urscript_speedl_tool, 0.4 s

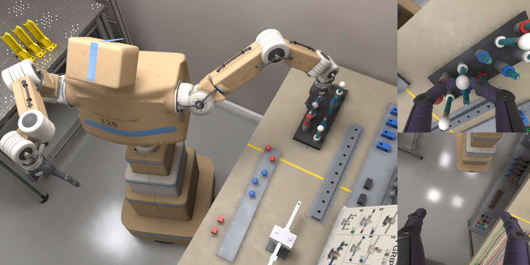R -547 1108 473, 0 100 0, 99 0 -14, 126, tips 0 -74 146, 0 74 147. L 362 1388 894, 0 100 0, 89 0 46, 18, tips 0 16 145, 0 -19 146. Base. Camera 2365, -7 87 49, 100 8 0

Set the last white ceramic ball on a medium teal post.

speedl(in_tool([0.000, 0.000, 0.000, 0.00, 0.00, 0.00]), a=5) # right
rq_move(0) # right
set_thumb([0.000, 0.000, 0.000]) # right
set_index([0.000, 0.000, 0.000]) # right
speedl(in_tool([0.000, 0.000, 0.007, 0.00, 0.00, 0.00]), a=5) # left
rq_move(249) # left
set_thumb([0.000, 0.000, 0.000]) # left
set_index([0.000, 0.000, 0.000]) # left
set_base([0.000, 0.000, 0.000])
